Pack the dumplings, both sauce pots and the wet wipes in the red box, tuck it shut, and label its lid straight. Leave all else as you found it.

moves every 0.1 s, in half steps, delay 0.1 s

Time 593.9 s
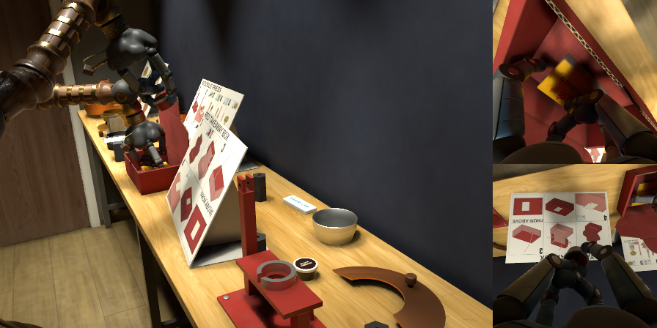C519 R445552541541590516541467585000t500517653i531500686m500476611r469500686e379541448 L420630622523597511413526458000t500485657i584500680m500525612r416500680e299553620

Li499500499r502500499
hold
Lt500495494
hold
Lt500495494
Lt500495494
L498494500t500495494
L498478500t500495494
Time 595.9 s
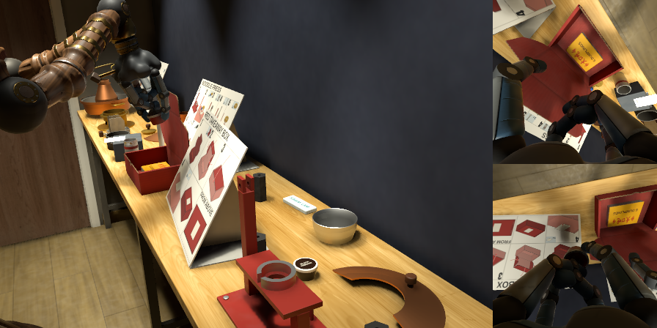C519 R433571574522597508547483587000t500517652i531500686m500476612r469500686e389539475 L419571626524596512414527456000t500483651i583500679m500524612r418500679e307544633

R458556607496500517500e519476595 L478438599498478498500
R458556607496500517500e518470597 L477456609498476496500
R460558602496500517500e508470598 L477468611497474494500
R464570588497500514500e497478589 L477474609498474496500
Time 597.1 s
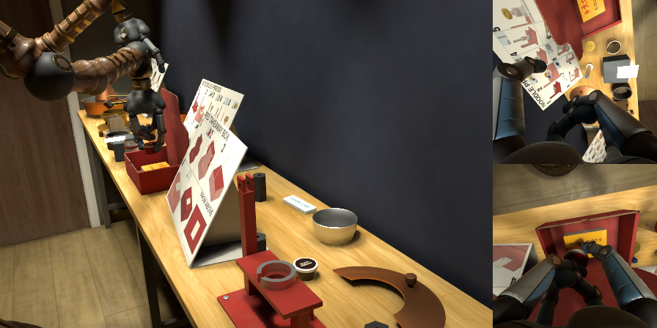C519 R417604613500600500549500587000t500517652i531500686m500476611r469500686e389532512 L410552672526595517437530429000t500483651i583500679m500524612r418500679e302538648

hold
hold
L499498494
hold
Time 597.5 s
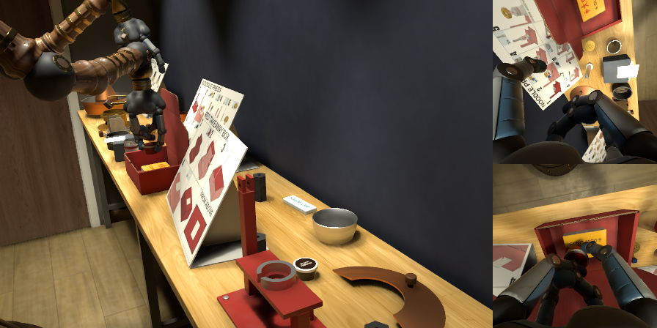C519 R417604613500600500549500587000t500517653i531500686m500475611r469500686e389532512 L410552672526595517437530429000t500483651i583500679m500524612r418500679e302538648

hold
hold
R496518498
R494538499
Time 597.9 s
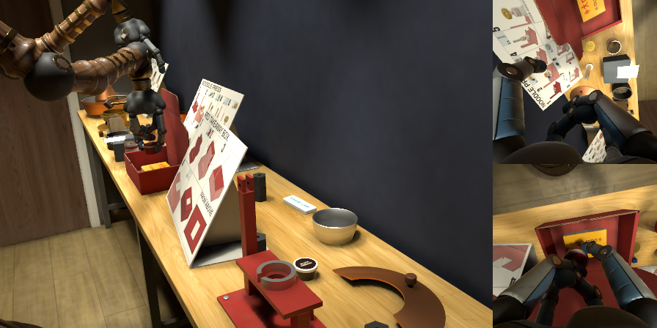C519 R417604613500600500549500587000t500517652i531500686m500476611r469500686e389532512 L410552672526595517437530429000t500483651i583500679m500524612r418500679e302538648

R496548496
R498550496
R498550496
R500544498
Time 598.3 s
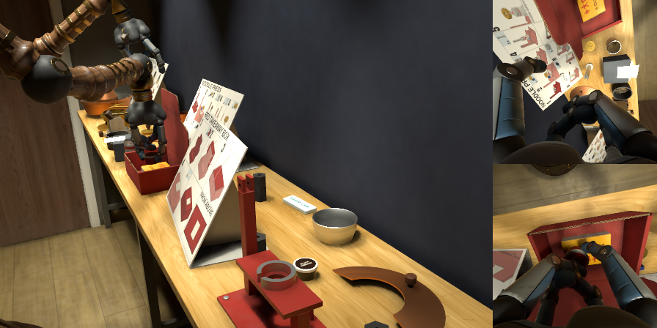C519 R417613613500600499549500587000t500517653i531500686m500475611r469500686e387534513 L410552672526595517437530429000t500483651i583500679m500524612r418500679e302538648

R500532498
R498520496
R498508496
hold
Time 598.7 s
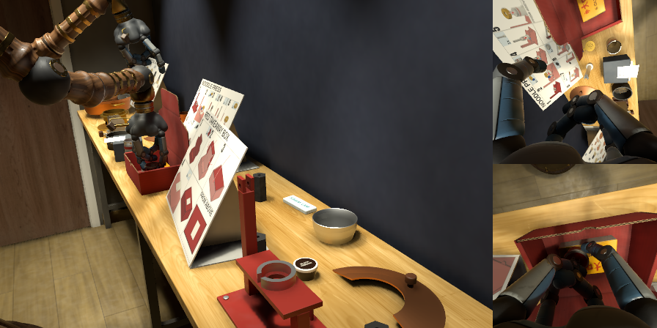C519 R417622613500600500549500587000t500517652i530500686m500476611r470500686e385535514 L410552672526595517437530429000t500483651i583500679m500524612r418500679e302538648

hold
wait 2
R500500496
hold
R498500496
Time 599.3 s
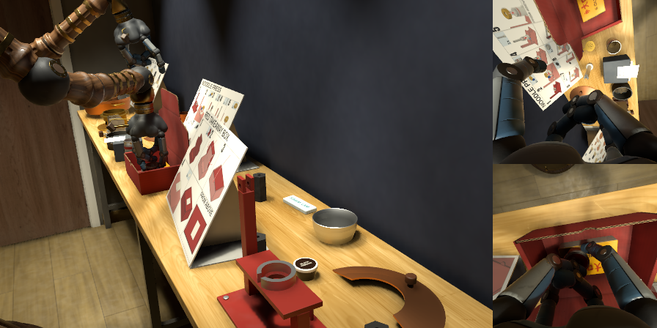C519 R417622613500600500549500587000t500517653i530500686m500475611r470500686e385535514 L410552672526595517437530429000t500483651i583500679m500524612r418500679e302538648

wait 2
Rt500505494i505500500r495500500
hold
Rt500504495
Rt500504496i505500500r495500500
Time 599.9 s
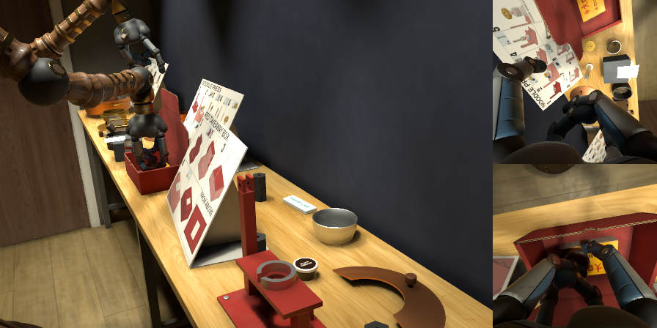C519 R417623613500600500549500587000t500518652i533500686m500476611r467500686e385535514 L410552672526595517437530429000t500483651i583500679m500524612r418500679e302538648

R500498498t500504497i505500500r495500500
Rt500504498
Rt500504498i505500500r495500500
Rt500504496i505500499r495500499
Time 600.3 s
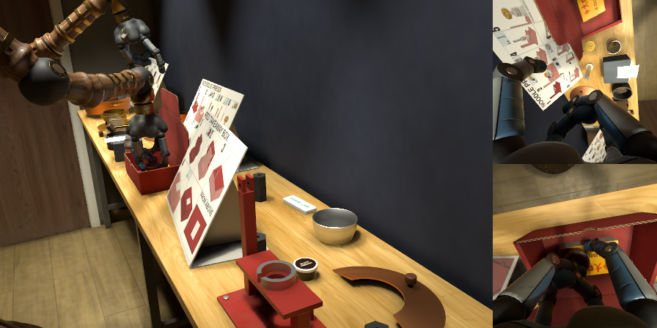C519 R417623613500600500549500587000t500517653i537500686m500475611r463500686e385535514 L410552672526595517437530429000t500483651i583500679m500524612r418500679e302538648

Rt500504495
Ri504500500r496500500
Rt500504494i504500499r496500499
Rt500505494i504500499r496500499
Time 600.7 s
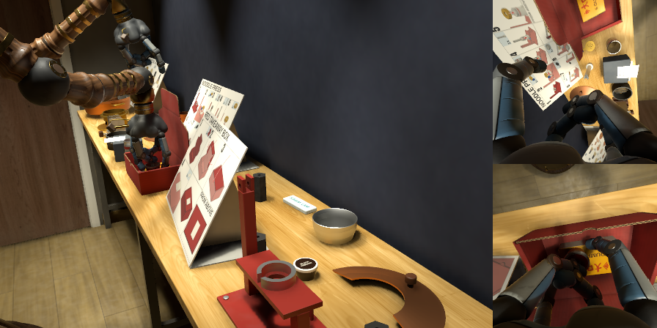C519 R417623613500600500549500587000t500517653i543500685m500476611r457500685e385535514 L410552672526595517437530429000t500483651i583500679m500524612r418500679e302538648

R498494496t500504495i504500499r496500499
R498478496t500504496i504500499r496500499e512490501
R500456498t500504497i504500499r496500499
R502430498t500504498i504500499r496500499
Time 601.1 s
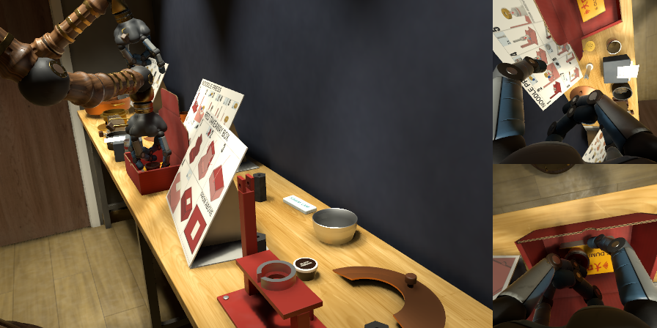C519 R416621613500600500549500587000t500517652i547500684m500475611r453500684e386535513 L410552672526595517437530429000t500483651i583500679m500524612r418500679e302538648

R500408496t500504498i502500499r498500499
R503390494500502500500t500505496i500500498r500500498
R509382489500504498500t500504495i498500499r502500499e529478491
R522384476503508492500i498500498r502500498e530480479
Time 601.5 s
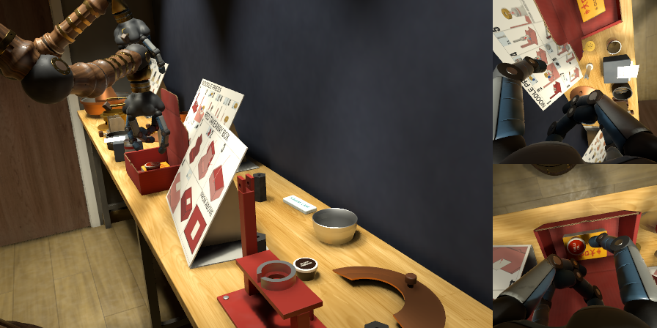C519 R417602612501600501550499587000t500517654i550500682m500476611r450500682e389533510 L410552672526595517437530429000t500483651i583500679m500524612r418500679e302538648

R534392460505514487500t500504495i497500498m500498502r503500498e525488465
R545396451508518483500t500505494i497500498e522494460
R551400447508520481500t500504495i497500499r502500499e520494458
R551406447508518481500t500504496e518492462
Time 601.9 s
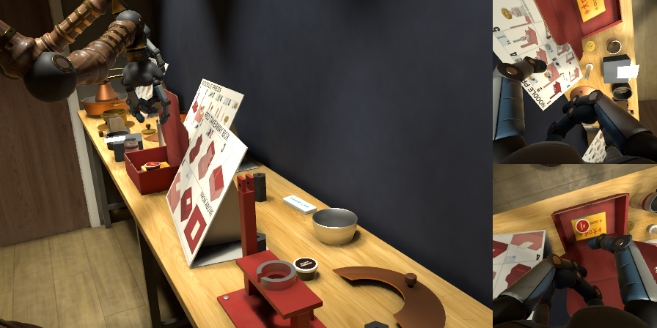C519 R423581607509600504556492583000t500517652i547500680m500476611r453500680e394531502 L410552672526595517437530429000t500483651i583500679m500524612r418500679e302538648

R545414451508518483500t500504497i499500499r501500499e517490466
R534432462507514487500t500504497
R526454473505510491500
R513478487t500504494
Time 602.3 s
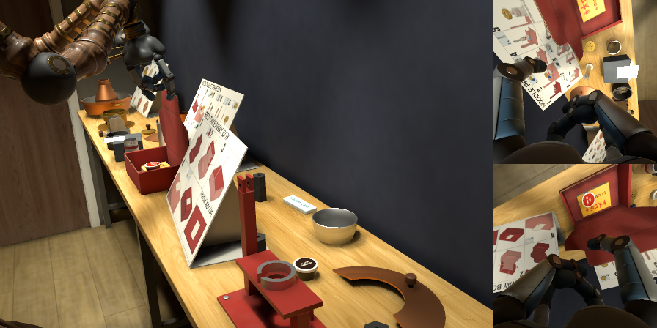C519 R434561597523597510564478573000t500517653i545500679m500476611r455500679e397530494 L410552672526595517437530429000t500483651i583500679m500524612r418500679e302537647

R504492496500502498500t500504495
Rt500504494
Rt500504495
Rt500504496
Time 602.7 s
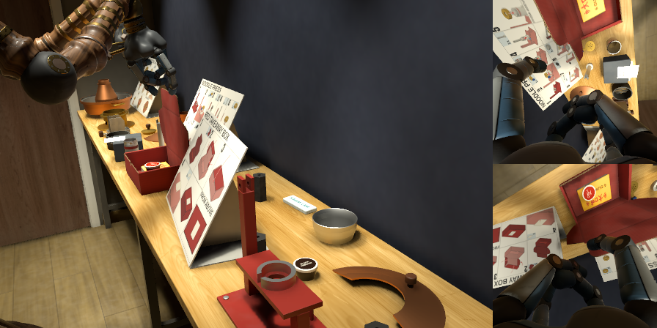C519 R436557595526596510566475571000t500518651i545500679m500476611r455500679e397530493 L410552672526595517437530429000t500483651i583500679m500524612r418500679e302538647

B502496498
Rt500504497 B505488495
Rt500504497 B509479492
Rt500504498 B513471489
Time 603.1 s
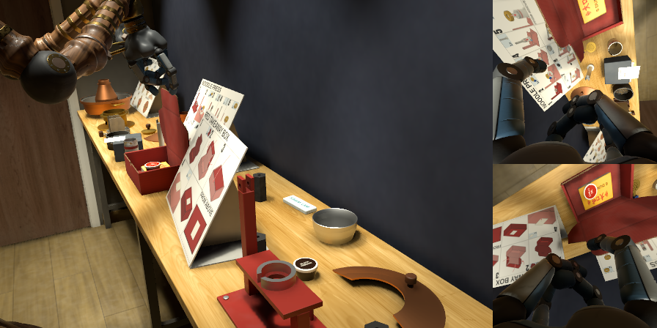C519 R438557593526596510566475571000t500517653i545500679m500475611r455500679e399530491 L412552670526595516436530429000t500483651i583500679m500524612r418500679e305538646

Rt500504496 B517464486
Rt500504494 B519457483
Rt500504495 B522451481
Rt500504494 B524446479
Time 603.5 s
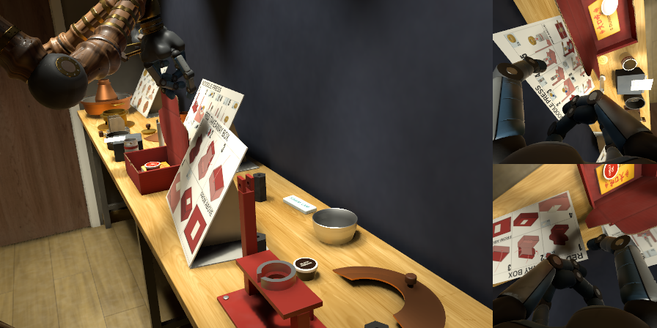C519 R454557574526596509569475568000t500517652i545500679m500476611r455500679e410530475 L432552652527595515433530432000t500483651i583500679m500524612r418500679e323537634

Rt500504495 B525443478
Rt500504496 B526440476
L498496496 B527437475
R498498496t500504497 B527437475
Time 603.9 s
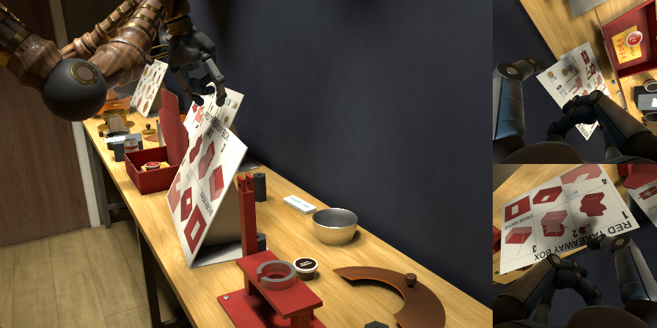C519 R478557545527596507574475563000t500517651i545500679m500475611r455500679e427530448 L461552624528595514429530436000t500483651i583500679m500524612r418500679e351537613

Rt500504497 B527438475
Rt500504498 B527439476
Rt500504496 B526442477
Rt500504494 B523447479
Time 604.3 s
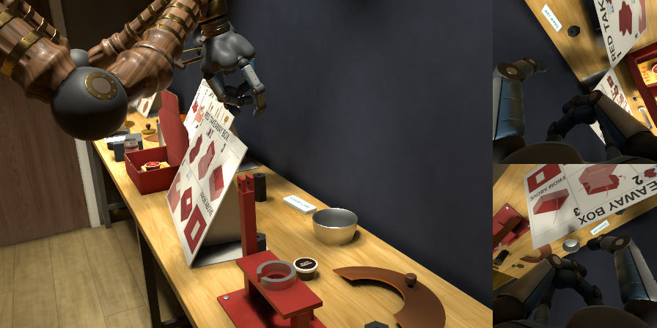C519 R499557513527596505578475558000t500517653i545500679m500476611r455500679e444530417 L487552594528595512425530441000t500483651i583500679m500524612r418500679e380537587

Rt500504495 B521452481
Rt500504494 B519458483
Rt500504495 B516465486
B512473489
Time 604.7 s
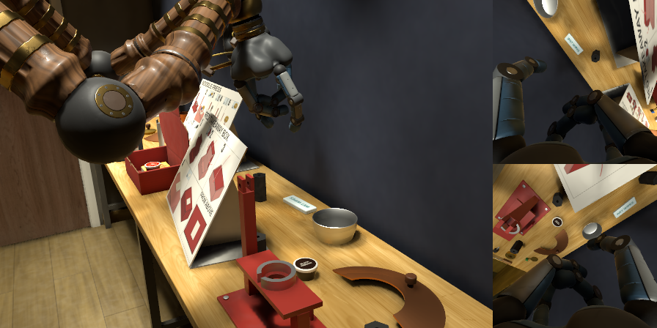C519 R517557483527596504581475553000t500517652i545500679m500476611r455500679e455530392 L510552564529595510421530446000t500483651i583500679m500524612r418500679e401538565

Rt500504496 B509480492
Rt500504497 B505489495
Rt500504498
Rt500504498
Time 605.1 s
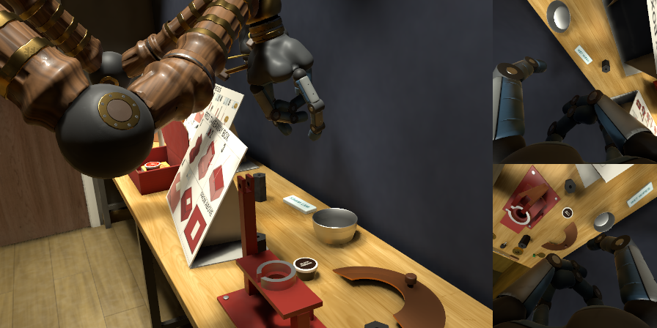C519 R525557467527596503583475550000t500517653i545500679m500475610r455500679e459530381 L521552549529595510419530449000t500483651i583500679m500524612r418500679e410538556

Rt500504496
Rt500504494
Rt500504495
Rt500504494
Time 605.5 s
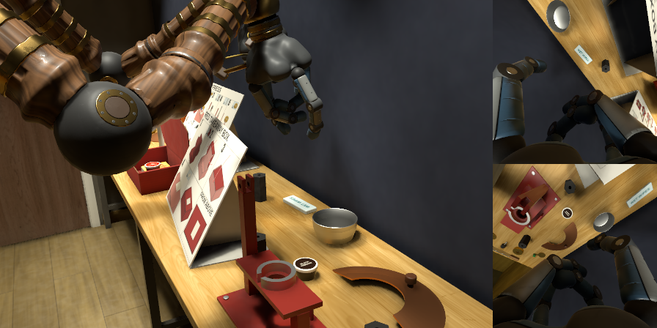C519 R524557469528596503583475550000t500517653i545500679m500476611r455500679e459530381 L520552550529595509420530449000t500483651i583500679m500524612r418500679e410537556

Rt500504495
hold
Rt500504496
Rt500504497
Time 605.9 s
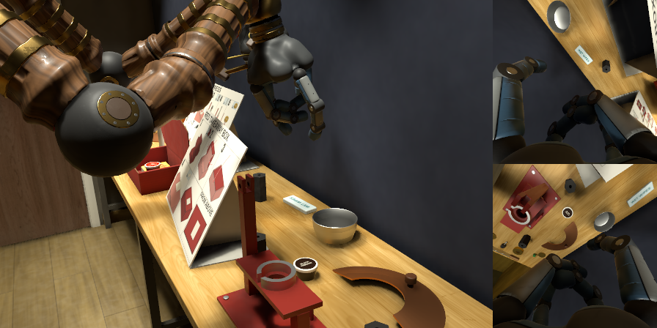C519 R525557468528596503583475550000t500518651i545500679m500475611r455500679e459530381 L520552549529595509419530449000t500483651i583500679m500524612r418500679e410537556

R500506498500500502500t500504498 L502508498500500502500
R502528496499500508500t500504498 L508532499498500504500
R505556493499500514500t500504496 L516562502499500508500
R507584493498498520500t500504494 L527592507497500514500
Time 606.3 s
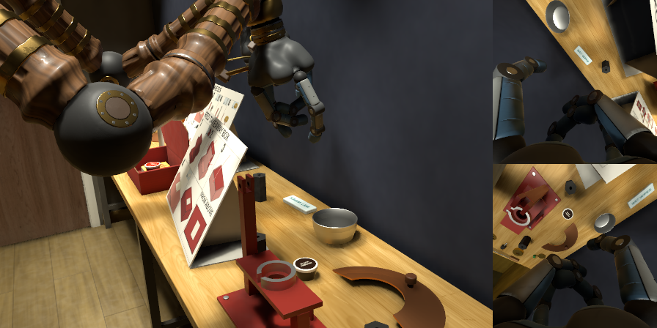C519 R525560468525597502583477550000t500517654i545500679m500476611r455500679e459530382 L521555550528596509419528449000t500483651i583500679m500524612r418500679e411538555

R509602493498498524500t500504495m500498502 L533612507498500516500
R509612493499500526500t500504494e504496520 L533620507498500516500e531484493
R507614493496500522500t500504495 L529622507497500514500e533482491
R506614495498500516500 L521622506499500510500e531486485
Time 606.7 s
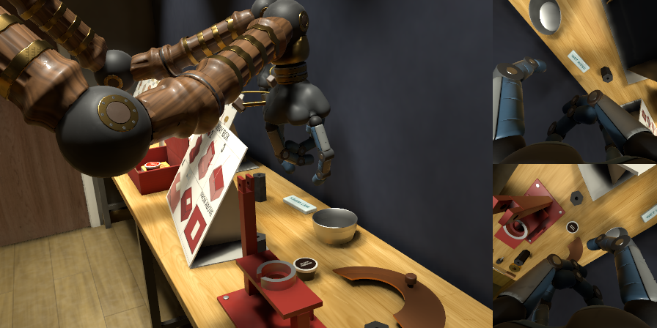C519 R526582467507600501586494551000t500518652i545500679m500476611r455500679e458531385 L528579551515599507416516448000t500483651i583500679m500524612r418500679e416536553

R502612496497500512500t500504496 L512622501499500506500e524492480
R498608496497500508500t500504497 L506620499e518498478
R498596498498500504500t500504498 L500608500500500498500e512502479
R498570498500498502500t500504498 L498582498e510502483
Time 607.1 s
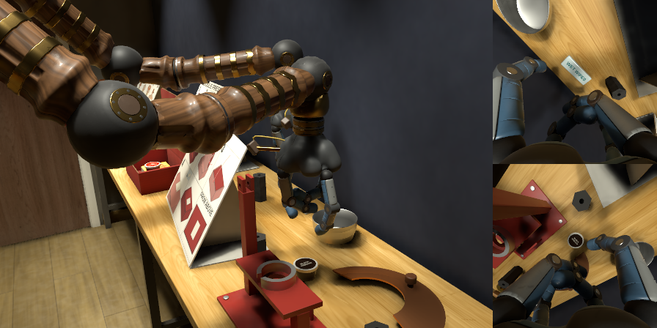C519 R527607466495600497586506551000t500517652i545500679m500475610r455500679e459531392 L531606553508600505415510447000t500483651i583500679m500524612r418500679e421534549

R498542498500498500500t500504496 L498550498
R498518498t500504495 L498520496
hold
Rt500504495
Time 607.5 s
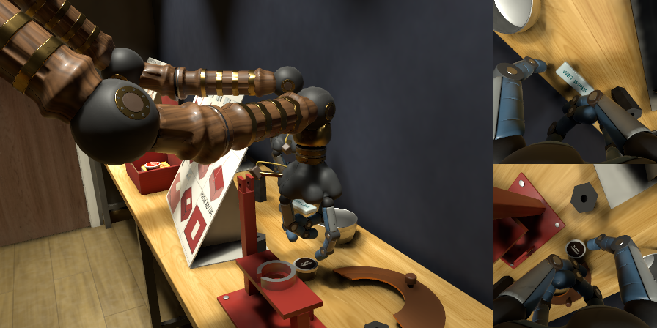C519 R527618466494600496585507552000t500517653i545500679m500476611r455500679e458531395 L531619552509599505415510448000t500483651i583500679m500524612r418500679e421535547

Rt500504494
Rt500504495
Rt500504496
Rt500504497
Rt500504498
Rt500504498
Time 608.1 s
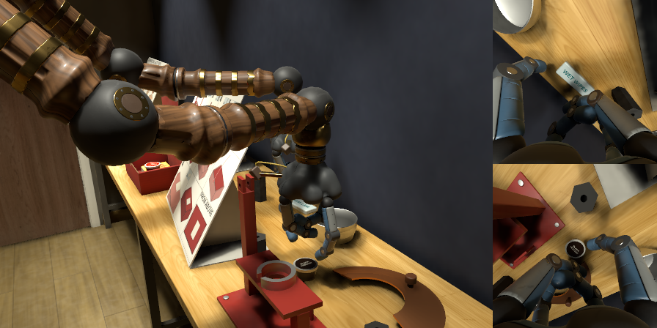C519 R527618466494600497585507552000t500517653i545500679m500475610r455500679e458531395 L531619552509599505415511448000t500483651i583500679m500524612r418500679e421535547

Rt500504496
Rt500504495
R498500498 L500498498
R498516498t500504495 L500514498
R498534498t500504494 L498534498
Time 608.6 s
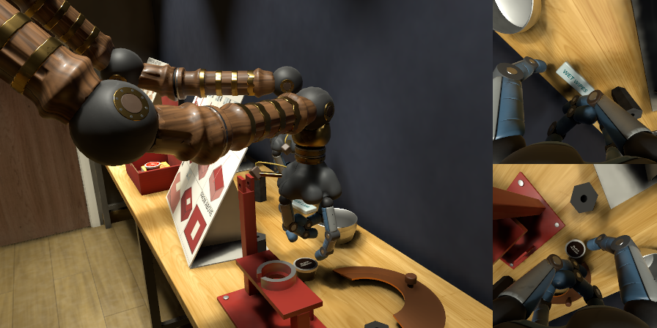C519 R527618466494600497585507552000t500517653i545500679m500476611r455500679e458531395 L531619552509599505415511448000t500483651i583500679m500524612r418500679e421535547

R498546498t500504495 L496546498
R498546498t500504496 L498546498
R498538498t500504497 L498538498
R498526498t500504498 L496526498
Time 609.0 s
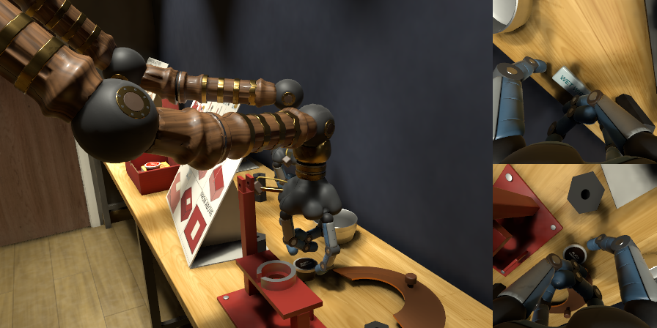C519 R527628466494600496585507552000t500517652i545500679m500475610r455500679e457532399 L532628552509599505415510448000t500483651i583500679m500524612r418500679e423534544

R496514498t500504496 L498512498
Rt500504494
Rt500504495
Rt500504494
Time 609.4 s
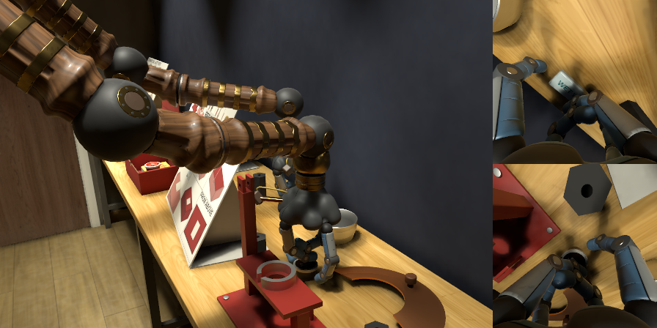C519 R527632466494600497585507552000t500518652i545500679m500476611r455500679e457532400 L532633552509599505415510448000t500483651i583500679m500524612r418500679e424534543

Rt500504495 Li493500500r507500500
Rt500504496 Li489500500r511500500
Rt500504497 Li494500502r505500502
Rt500504497 Li496500502r504500502
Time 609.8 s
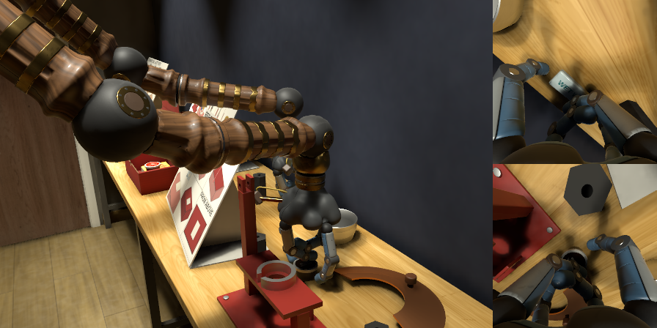C519 R527632466494600497585507552000t500518652i545500679m500475610r455500679e457532400 L532633552509599505415511448000t500483651i575500679m500524612r426500679e424534543

Rt500504498 Li495500502r504500502
Rt500504498 Li493500501r507500501
Rt500504496 Lt500496497i492500501r507500501
Rt500504495 Li492500501r507500501
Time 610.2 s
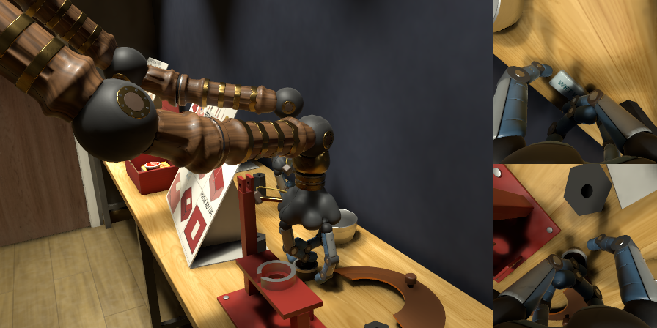C519 R527632466494600497585507552000t500517654i545500679m500476611r455500679e457532400 L532632552509599505415511448000t500483652i569500682m500525612r430500681e424534543

Lt500496498i492500501r507499501
Rt500504495 Lt500496498i492500500r508499500
Rt500504494 Li491500500
Rt500504495 Lt500495496i490500499
Rt500504496 Li491500499
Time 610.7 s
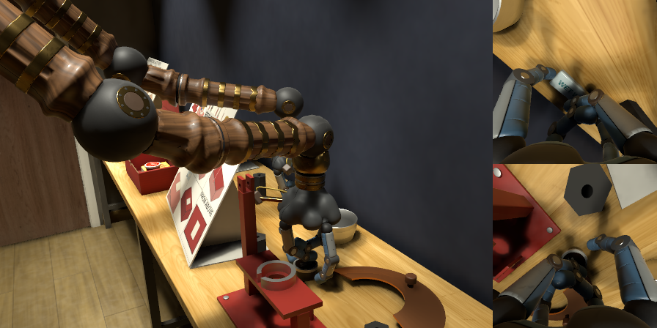C519 R527632466494600497585507552000t500518651i545500679m500475610r455500679e457532400 L532632552509599505415511448000t500485657i562500683m500525612r436500682e424534543

Rt500504498i495500501r505500501
Ri496500501r504500501 Lr506500500
Rt500504498i496500501r504500501
Rt500504496i496500501r504500501
Rt500504495i496500501r504500501
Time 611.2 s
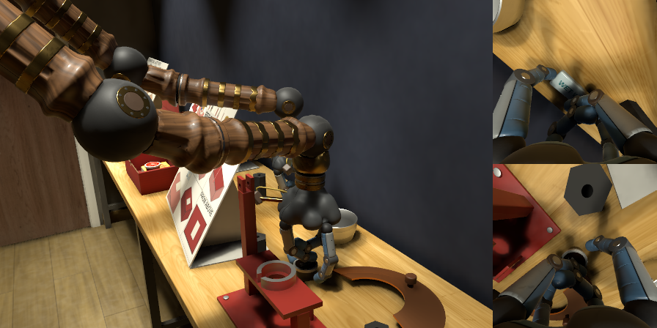C519 R527632466494600497585507552000t500517654i541500680m500476611r458500680e457532400 L532632552509599505415511448000t500485658i561500683m500525612r435500682e424534543

Rt500504495i496500501m500498502r504500501
Rt500504495i496500501r504500501
Rt500504495i496500501r504500501
Ri496500500r504500500
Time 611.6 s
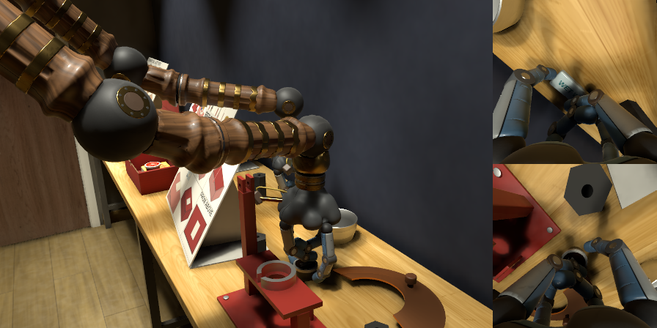C519 R527632466494600497585507552000t500518653i537500681m500476611r463500681e457532400 L532632552509599506415511448000t500485658i561500683m500525612r435500683e424534543

Rt500504496i495500500r505500500
Rt500504497i495500501r505500501
Rt500504497i495500500r505500500
Ri495500500r505500500
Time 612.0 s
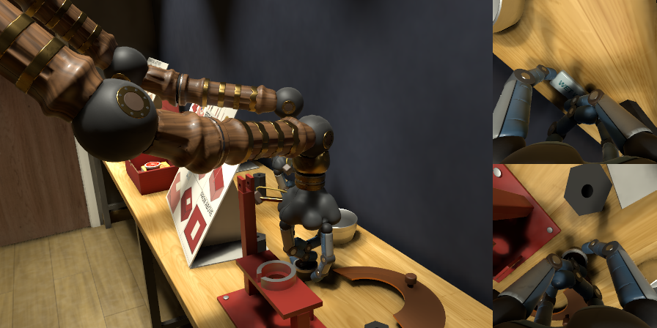C519 R527632466494600497585507552000t500517653i532500682m500475610r468500682e457532400 L532632552509599506415511448000t500485658i561500683m500525612r435500683e424534543

R498496498t500504495 L496498498
R498480498i495499500r505499500 L496482498
R498458498t500504495 L498458500
R498426498502502498500t500504495i495499500r505499500 L498426498
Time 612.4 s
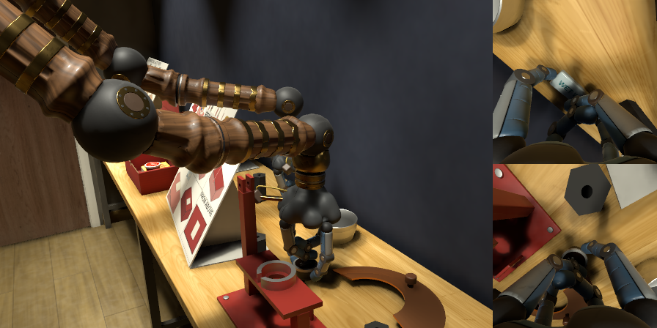C519 R527631466494600497585507552000t500518652i530500683m500476611r469500683e457532399 L532632552509599506415511448000t500485658i561500683m500525612r435499683e423534544

R498398496502502496500e509494465 L496400496e496494522
R498380496502500496500t500504496i495500500r505501500e515490464 L497380494e501488526
R497372494504498496500e515488470 L499372492e508484523
R498376476503498494500e508492463 L497376472500504498500
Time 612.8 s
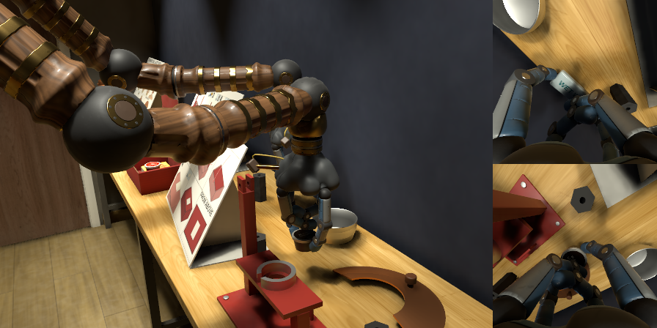C519 R527610466498600498586503551000t500518652i530499685m500475610r469499685e457533391 L531611552510599506416512448000t500485658i560500683m500525612r435500683e419535548

R497384452501496492500e501496450 L497384446502508496500
R494404420501492488500e487506433 L492404416503512492500
R492426394499490486500e472516420 L492422394503514488500
R490438382499490486500e462518417 L491432384505516487500
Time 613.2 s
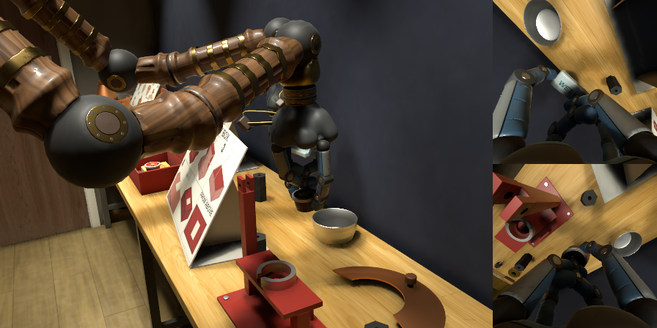C519 R527585457506600501584495554000t500518652i530500686m500476611r469500686e455534378 L531587542515599506413516453000t500485658i560500683m500525612r435500683e418536549

R490442380498490484500e458514420 L490436382505516487500
R492444380496488484500 L490438380505516485500
R490446380496488484500 L491440384507516485500
R490444380494490484500 L491440384507516485500
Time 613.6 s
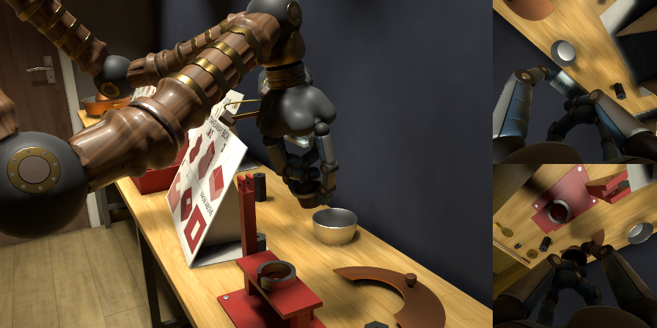C519 R525572431519598502578484561000t500518652i530500686m500476610r469500686e444539360 L530572516527596507411528464000t500485658i560500683m500525612r435500683e417539543

R490444380495490486500e457500430 L489440387507516485500e526492473
R493446384495490486500e457494430 L489440389507516485500e530488477
R493446388494490484500e455494434 L490442395507516487500e533484473
R493456410497492488500e463494449 L492454414505512489500e532486475
